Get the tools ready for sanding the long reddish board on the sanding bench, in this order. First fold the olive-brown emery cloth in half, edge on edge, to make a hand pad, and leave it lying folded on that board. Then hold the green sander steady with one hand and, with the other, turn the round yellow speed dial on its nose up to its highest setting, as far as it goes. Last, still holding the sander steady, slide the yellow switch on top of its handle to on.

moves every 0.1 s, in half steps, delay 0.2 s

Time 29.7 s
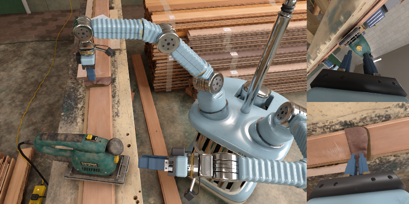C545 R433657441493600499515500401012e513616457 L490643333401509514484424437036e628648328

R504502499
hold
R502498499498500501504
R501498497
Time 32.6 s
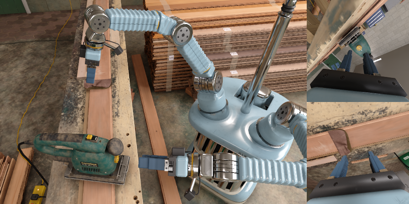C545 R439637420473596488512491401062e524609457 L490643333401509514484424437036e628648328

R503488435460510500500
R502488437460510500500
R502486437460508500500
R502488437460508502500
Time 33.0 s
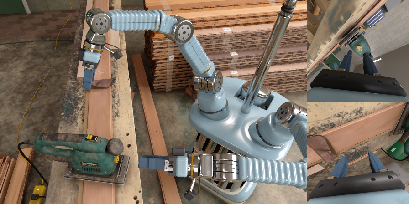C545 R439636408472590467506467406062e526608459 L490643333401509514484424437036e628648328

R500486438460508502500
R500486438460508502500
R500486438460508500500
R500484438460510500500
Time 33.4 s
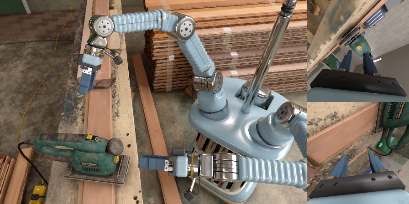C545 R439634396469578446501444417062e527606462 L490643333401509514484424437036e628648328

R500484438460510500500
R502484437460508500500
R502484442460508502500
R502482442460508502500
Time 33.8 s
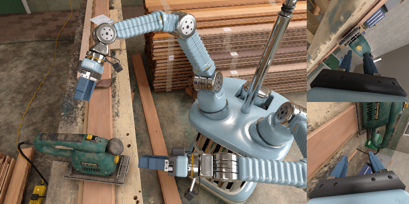C545 R439632384466562430496424435062e529606464 L490643333401509514484424437036e628648328

R500482442460510502500
R500482442460510500500
R501484444460508500500
R502482444460508500500
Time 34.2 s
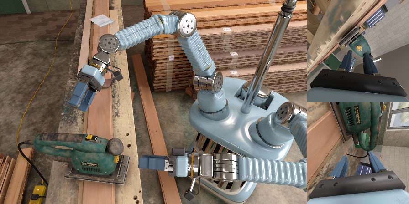C545 R439630372462542418493410457062e529606465 L490643333401509514484424437036e628648328

R501482444460508502500
R501482444462510501500
R498486454466508500500
R499486464472508500500
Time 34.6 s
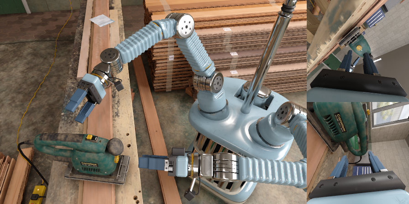C545 R439627361457520412491402482062e526607464 L490643333401509514484424437036e628648328

R499490481483504500500
hold
hold
hold
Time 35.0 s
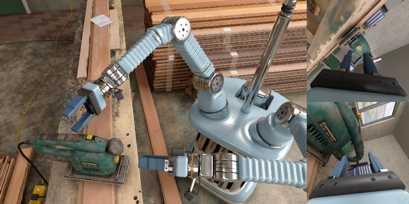C545 R439626354453504412490401500062e523609461 L490643333401509514484424437036e628648328

hold
R490496480 L482496503
R478498459 L460496506
R464500432 L445498508
R459500424 L447500507
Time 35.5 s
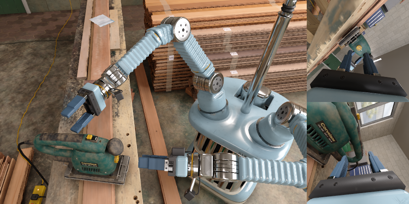C545 R438625353453504412490401501062e522610461 L490643333401509514484424437036e627649329

R463498430 L457498505
R476498451 L468498506
R489494476 L484494504
L494496502
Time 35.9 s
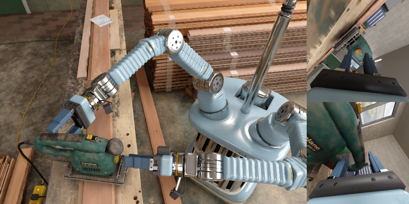C545 R431627340453504412490401501062e515617449 L479643334401509514484424437036e616651331

hold
R503494501500500500460
R502496499500500500460
R502496499500500500460
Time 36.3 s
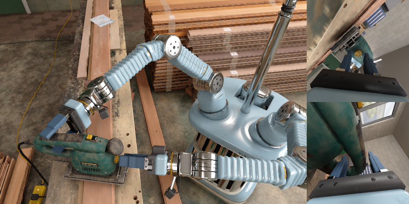C545 R429626336453504412490401501062e513619446 L477643334401509514484424437036e613652332

R503498501500500500460
hold
hold
hold
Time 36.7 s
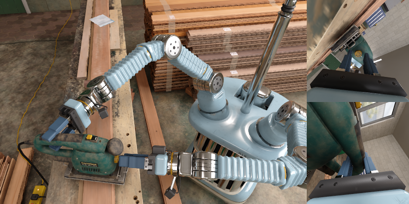C545 R429626336453504412490401501035e513619446 L477643334401509514484424437036e614652332

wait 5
L490494502500500500497
L480494503500500500496
L476496505
L482498504
hold
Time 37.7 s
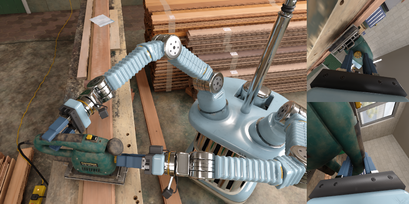C545 R429626336453504412490401501035e513619446 L474643335401509514484424437032e611652333

hold
hold
L503496501500500500493
hold
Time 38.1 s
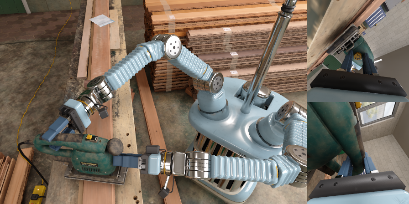C545 R429626336453504412490401501035e513619446 L472643335401509514484424437032e609653334

L503496501500500500493
hold
L503496501500500500493
hold
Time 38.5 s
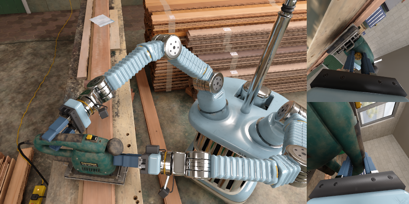C545 R429626337453504412490401501035e513619446 L472643335401509514484424437023e609653335

L503496501513498500500
L503496501535498496504
L503496501562496490500
L502496499588492484500
L502496499604490482500
L502496499611490482500
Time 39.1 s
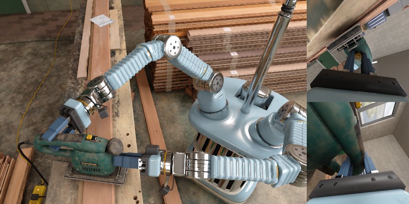C545 R429626336453504412490401501035e513619446 L472643335401508515483438423023e609652335

L502496499613490483500
L502496499615488481500
L502496499615488481500
L502496499615488481500
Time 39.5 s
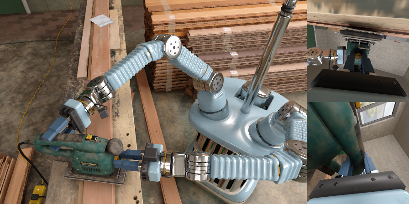C545 R429626337453504412489401501035e513619446 L472643335401509515486504401023e609649336

L504496499609490483500
L504496499601490484500
L504496499574492487511
L504496499542494493500
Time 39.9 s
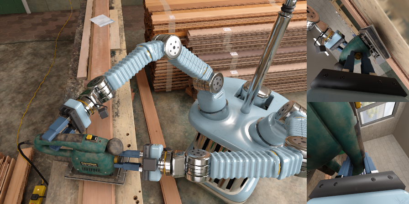C545 R429626337453504412489401501035e513619446 L472643335401508515496572430023e609645338

hold
hold
L509498501
L519496499
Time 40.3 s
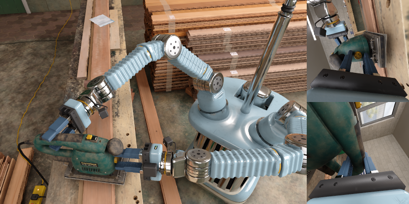C545 R429626337453504412489401501035e513619446 L472643335401508514502591459034e610643339

L530496495
R504498499 L538496494
L535496496
hold
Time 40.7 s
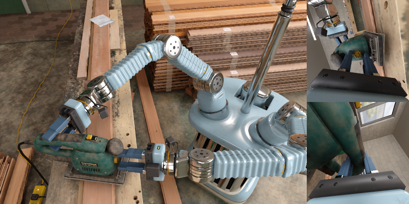C545 R429626337453504412490401501035e513619446 L475643335401508514502591459034e612642338

hold
L503496501
R504498500
hold
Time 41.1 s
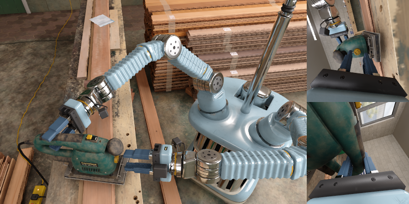C545 R429626336453504412489401501035e513619446 L479643334401508514502591458034e617642336

hold
L504490500488502502540
L506484500475502503540
L508478499465502504536
